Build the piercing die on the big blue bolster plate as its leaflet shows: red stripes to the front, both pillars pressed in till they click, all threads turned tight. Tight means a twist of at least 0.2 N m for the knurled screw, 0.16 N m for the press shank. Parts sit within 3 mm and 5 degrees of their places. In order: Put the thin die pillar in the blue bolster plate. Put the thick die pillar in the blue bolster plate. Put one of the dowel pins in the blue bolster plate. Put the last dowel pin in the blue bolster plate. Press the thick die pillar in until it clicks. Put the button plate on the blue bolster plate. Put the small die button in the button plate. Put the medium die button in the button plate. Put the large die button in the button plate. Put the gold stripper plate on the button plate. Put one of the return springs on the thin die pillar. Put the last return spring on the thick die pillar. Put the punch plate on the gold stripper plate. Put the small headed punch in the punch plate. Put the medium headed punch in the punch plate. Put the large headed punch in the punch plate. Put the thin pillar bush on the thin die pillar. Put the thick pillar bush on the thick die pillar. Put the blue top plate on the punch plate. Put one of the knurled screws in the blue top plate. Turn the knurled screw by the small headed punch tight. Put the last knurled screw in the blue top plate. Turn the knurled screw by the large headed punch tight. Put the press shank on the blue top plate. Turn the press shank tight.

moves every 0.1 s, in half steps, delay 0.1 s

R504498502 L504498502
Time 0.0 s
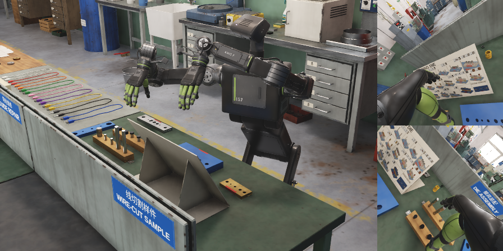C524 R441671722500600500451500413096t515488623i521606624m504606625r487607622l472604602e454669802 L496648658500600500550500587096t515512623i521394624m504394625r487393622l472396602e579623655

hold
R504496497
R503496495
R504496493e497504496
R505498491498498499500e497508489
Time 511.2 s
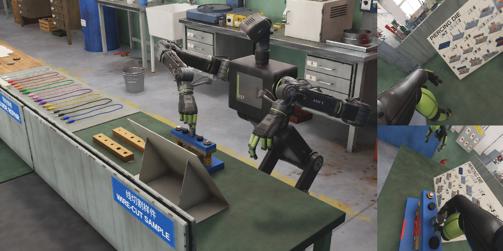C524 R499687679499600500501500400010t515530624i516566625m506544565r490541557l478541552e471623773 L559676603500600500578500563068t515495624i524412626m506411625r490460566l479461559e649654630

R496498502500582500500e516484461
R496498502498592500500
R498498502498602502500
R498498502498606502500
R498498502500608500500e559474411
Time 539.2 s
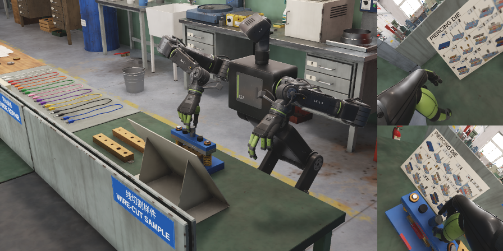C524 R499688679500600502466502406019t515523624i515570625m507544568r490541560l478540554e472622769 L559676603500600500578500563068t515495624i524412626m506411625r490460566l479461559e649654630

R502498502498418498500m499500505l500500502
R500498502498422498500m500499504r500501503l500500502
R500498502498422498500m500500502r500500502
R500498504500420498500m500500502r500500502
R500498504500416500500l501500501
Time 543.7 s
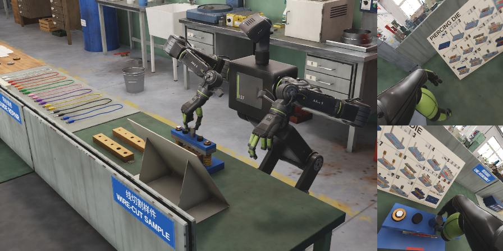C524 R499688679500600500406500466011t515528624i516564625m506545563r490543556l478541551e483617750 L559676603500600500578500563068t515495624i524412626m506411625r490460566l479461559e649654630

R498498504500536500500i501492498
R498498502502536500500
R498498502502538500500
R500498502500538500500e525496472
R500498504500538500500e529490475
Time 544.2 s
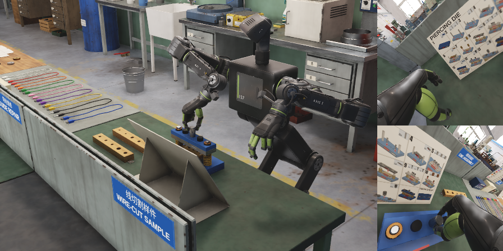C524 R499688679499600500400499500011t514528624i516563625m506545563r490543556l478541551e488617743 L559676603500600500578500563068t515495624i524412626m506411625r490460566l479461559e649654630

R498498504500544500500
R498498502500550498500
R498498502500534498500
Rt505513497
hold
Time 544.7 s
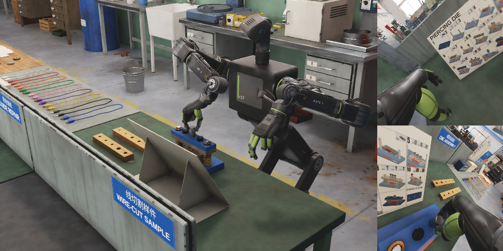C524 R499688679499600500405499530011t513528624i516563625m506545563r490543556l478541551e492617738 L559676603500600500578500563068t515495624i524412626m506411625r490460566l479461559e649654630

hold
R500498502500500500500
hold
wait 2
Rt504511497i501494498
R498498502500496498500t501505499i500497499
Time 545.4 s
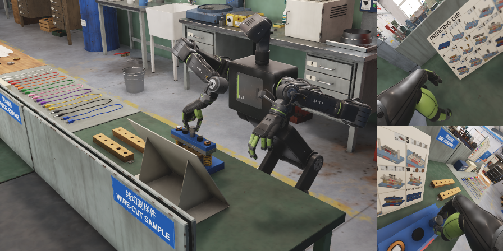C524 R499688679499600500405499530011t514528624i515563625m506545563r490543556l478541551e492617737 L559676603500600500578500563068t515495624i524412626m506411625r490460566l479461559e649654630

R498498502500476498500t500499500i500501500
R498498502500450498500t500497500i500503500
R500498504500424498500t500496500i500505500
R502498504500404498500t500496500i500506500m500499504r500500503l501499503e456496566
R502498504500394498500m500498507r500499504
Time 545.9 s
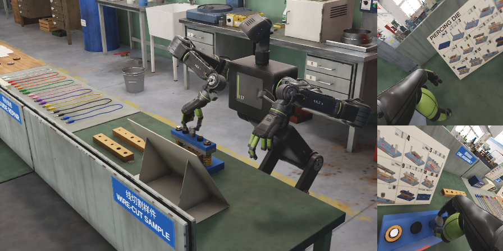C524 R499688679500600500403500477019t514522625i515569625m506544564r490542556l478541551e484616748 L559677603500600500578500563068t515495624i524412626m506411625r490460566l479461559e649655630

R504498504502394498500t501500500m500498507r500498507l501498506e444518581
R504500502500394498500m500500506
R504498502500394498500m500501504r500500504l500500503e450538582
R502498504500400500500m500501503r500500502l500500502
R502498502498410498500r500500502l500500502
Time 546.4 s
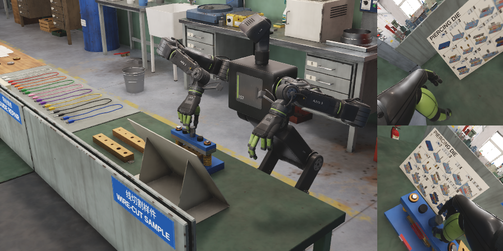C524 R499688679499600501465501406020t515522624i515571625m507543573r490541564l478539558e471624769 L559676603500600500578500563068t515495624i524412626m506411625r490460566l479461559e649655630

R502498502498416498500
R500496502498418498500r500500501
R500496502498420498500e480564502
R500498502500416498500e480594480
R500498502500410500500e488602459
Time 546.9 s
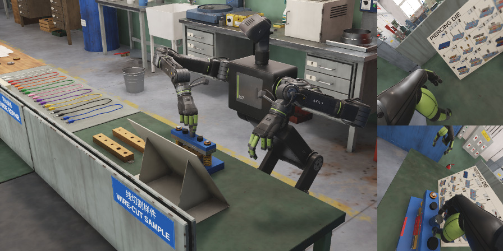C524 R499688679500600500533500406020t515522624i515571625m507544574r490541565l478539559e466636774 L559676603500600500578500563068t515495624i524412626m506411625r490460566l479461559e649655630

R500500504500404500500
R502498504500398500500
R502496502498406500500
R502498502498424500500
R500498504500450500500
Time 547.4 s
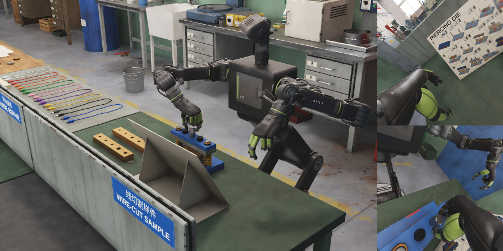C524 R499688679501600500596499471020t515522624i515571625m507544574r490541565l478539559e468655756 L559677602500600500578500563068t515495624i524412626m506411625r490460566l479461559e649654630

R500498504500478500500
hold
hold
R500498502
hold
hold
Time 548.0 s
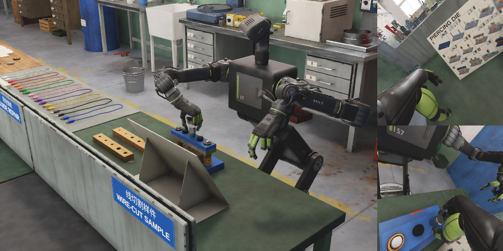C524 R499688679501600500598499481020t515522624i515571625m507544574r490541565l478539559e469655753 L559676603500600500578500563068t515495624i524412626m506411625r490460566l479461559e649654630

hold
hold
R502498502
R502498500
hold
hold
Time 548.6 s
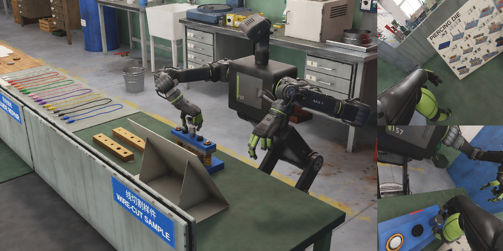C524 R499688678501600500598499480020t515522624i515571625m507544574r490541565l478539559e469655753 L559676603500600500578500563068t515495624i524412626m506411625r490460566l479461559e649654630

hold
Rt500505500i499496500
hold
Rt500505500i500496500
Rt500505500i500496500
Rt500505500i500496500
Rt500501500i500499500
Rt501514496i502486496m500500499r500500499l501500499
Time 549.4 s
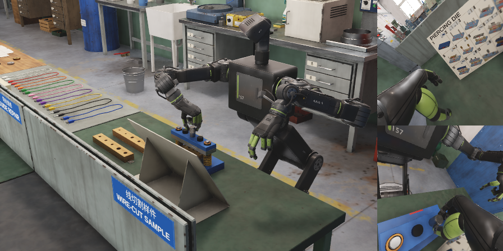C524 R499688678501600500598499480011t515529625i515566625m507544574r490541565l479539559e469655753 L559676603500600500578500563068t515495624i524412626m506411625r490460566l479461559e649654630

Rt503528489i505473489m500500497r500500497l501500497
Rt504537482i507464482
Rm500500497r500500497l501500497
Rt505536483i506464482m500500497r500500497l500500498
Rt505536483m500500497l500500498
Rm500500497r500500497l500500498
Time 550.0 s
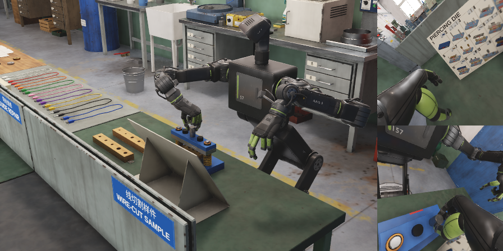C524 R499688678501600500598499480008t515531624i515564625m507544569r490541561l479539555e469655753 L559676603500600500578500563068t515495624i524412626m506411625r490460566l479461559e649654630

hold
Rm500500497r500501497l500501498
R502498502500510502500
R502498502500530502500m500500497e490492525
R502498504500552500500t505537482m500501498r499501499l500501499
R502498502500572500500
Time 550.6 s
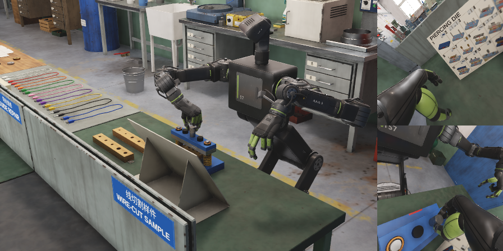C524 R499688678500600500595500470008t515530624i515564625m507544564r490541557l479540552e468654755 L559676603500600500578500563068t515495624i524412626m506411625r490460566l479461559e649654630

R502500502500584500500e482482565
R502500502498586502500t506537482i507465483r500501499l500501499
R502498502498586502500
R502500502498586500500
R502500500498578498500e504454518
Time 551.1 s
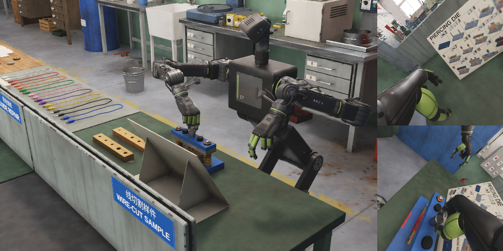C524 R499688679499600500542501409009t514530624i515564625m507545563r490543556l478542551e464646772 L559676603500600500578500563068t515495624i524412626m506411625r490460566l479461559e649654630

R502498500500562498500
R502498500500542500500
R502498500500520500500
R500498500500506500500
hold
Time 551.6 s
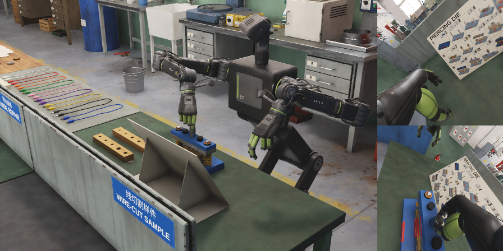C524 R500688679500600500503500400009t513530624i515563625m507545563r490543556l478542551e465640773 L559676603500600500578500563068t515495624i524412626m506411625r490460566l479461559e649654630

hold
R502498500500512500500
R502500500500526500500
R500500500500532500500
R500498500500532500500t509538482i507467483
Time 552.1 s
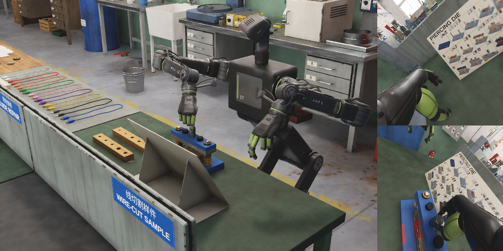C524 R500688679500600500490500401009t513530624i515563625m507545563r490543556l478542551e466639772 L559676603500600500578500563068t515495624i524412626m506411625r490460566l479461559e649654630

R500500500500532502500
R500500500500532502500
R500498500502532500500
R500500500502532500500e510482477
R500500498500532500500
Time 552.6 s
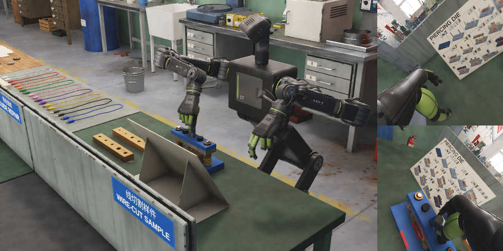C524 R500688679500600500461500408009t514529624i515563625m507545563r490543556l478542551e467636768 L559676603500600500578500563068t515495624i524412626m506411625r490460566l479461559e649654630

R500498500500532500500
R500498500500532502500
R500498500500532502500
R500498500500532500500
R500498500500532500500
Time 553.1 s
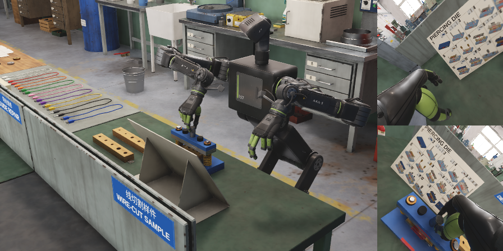C524 R500688679500600500434500425009t511530624i515563625m507545563r490543556l478542551e471632760 L559676603500600500578500563068t515495624i524412626m506411625r490460566l479461559e649654630

R500498500500532500500t512538482i507467484
R498498500502532500500e519486470
R498498502502534502500
R498498502500532502500
R498498502500524500500t515538481
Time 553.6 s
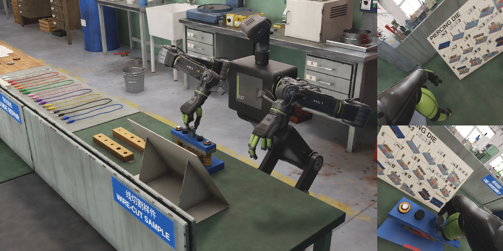C524 R500688678499600500417499445009t509530624i515563625m507545563r490543556l478542551e474629755 L559676603500600500578500563068t515495624i524412626m506411625r490460566l479461559e649655630

R498498502502516500500
R498498502502514500500
R498498502500514500500t517539481i506468484
R500498502500512500500
R500498502502512500500t518539481
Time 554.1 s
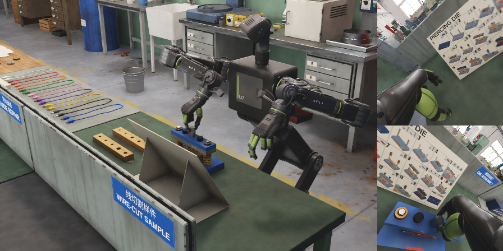C524 R500688678500600499410500457008t509530623i517563625m507545563r490543556l478542551e476629751 L559676603500600500578500563068t515495624i524412626m506411625r490460566l479461559e649655630

R500498502502514500500
R500498502502514500500t519539481i505468484
R500498502502512500500
R500498502502512500500
R500498502500512500500t521539480
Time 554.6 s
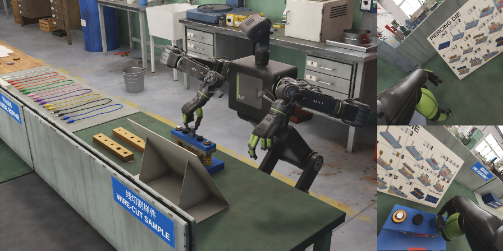C524 R500688678500600500406500465008t509530624i516563625m507545563r490543556l478542551e477628749 L559676603500600500578500563068t515495624i524412626m506411625r490460566l479461559e649655630

R500498502500514500500
R500498502500498500500
hold
hold
Ri506469485
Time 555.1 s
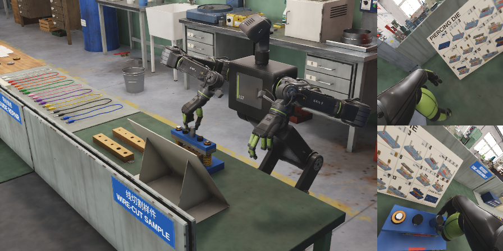C524 R500688679500600500406500466009t511530624i516563625m507545563r490543556l478542551e477629749 L559676603500600500578500563068t515495624i524412626m506411625r490460566l479461559e649655630

hold
R500498502500500500500
hold
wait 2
R500498502500500500500
hold
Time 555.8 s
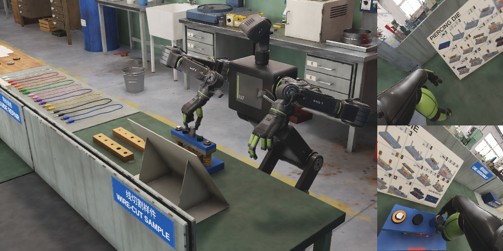C524 R500688678500600500407500464009t511530624i515563625m507545563r490543556l478542551e477629749 L559676603500600500578500563068t515495624i524412626m506411625r490460566l479461559e649655630

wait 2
Rt515535485i505473489
Rt508515496i501488496
Rt500499500i500501500
Rt501497500i500503500
Rt501496500i500504500
Rt503492500i500508500m500499504r500500503l500499503
Rt504493500i500506500m500500506r500499504
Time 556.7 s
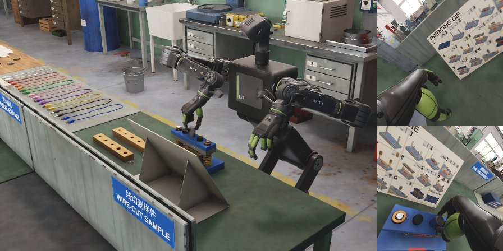C524 R500688678500600500407500464014t510526624i515566625m507545563r490543556l478542551e477629749 L559676602500600500578500563068t515495624i524412626m506411625r490460566l479461559e649655630

R502498504t503497500i500502500m500500506r500498507l501498506
Rt502501500m499500506l500499503
Rm499499505r500501503l500500503
Rm500500502r500500502l500500502
Ri500500501m500500502r500500502
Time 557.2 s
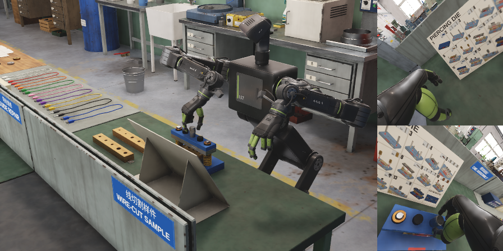C524 R500688678500600500406500465021t514521624i515571625m506544572r490541563l478540556e477629749 L559676603500600500578500563068t515495624i524412626m506411625r490460566l479461559e649655630

hold
R500496502t501496500i500505500r500499501l501500501
R500480504500502500500t501484501i500516500r500499501
R497460508500504500500t500477501i499524500
R479454530500500500500t500481500i500518500l500499501
R456462558500494500500
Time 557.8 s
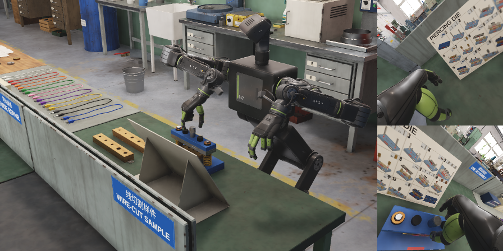C524 R499683679500600500406500466049t515504625i515592626m506544574r490540566l479540559e476626753 L559676602500600500578500563068t515495624i524412626m506411625r490460566l479461559e649655630

R443476575500492500500
R438484581500490500500e468502601
R438490581500490500500e474508608
R440494581502490500500e480518609
R440496581502492500500e486526609
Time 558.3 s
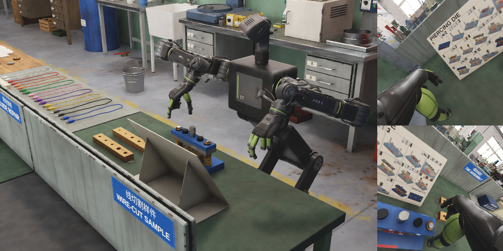C524 R484678697500600499409499459057t515498625i515595626m506544574r490540566l478539560e469627776 L559676603500600500578500563068t515495624i524412626m506411625r490460566l479461559e649654630

R438496581500492500500e494530610
R438496581500490498500e501536613
R438498581500490498500e512536608
R440496581500492500500
R440496581500492500500
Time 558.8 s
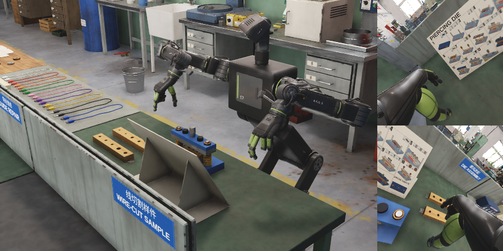C524 R467677719500600500413500451057t515498625i515595626m506544574r490540566l478539560e468636806 L559676603500600500578500563068t515495624i524412626m506411625r490460566l479461559e649655630

R440496579500490500500
R438496579500490500500
R438496579500492500500
R440496579500492500500
R445496571500492502500
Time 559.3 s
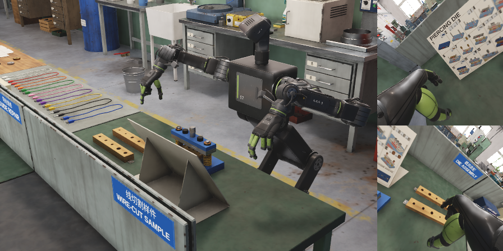C524 R448676743501600500418501443057t515498625i515595626m506544574r490540566l478539560e479649833 L559676603500600500578500563068t515495624i524412626m506411625r490460566l479461559e649655630

R452498560500492502500
R466498545502494500500
R477496530500496500500
R488496517
R497498506
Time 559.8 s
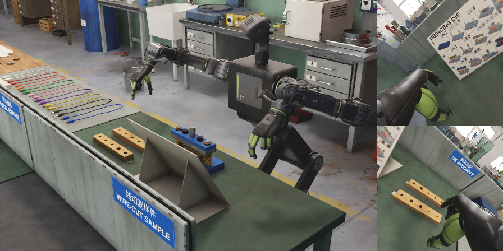C524 R438676756500600500421500439057t515498625i515595626m506544574r490540566l478539560e484652839 L559676603500600500578500563068t515495624i524412626m506411625r490460566l479461559e649655630

hold
hold
hold
hold
R502498498
hold
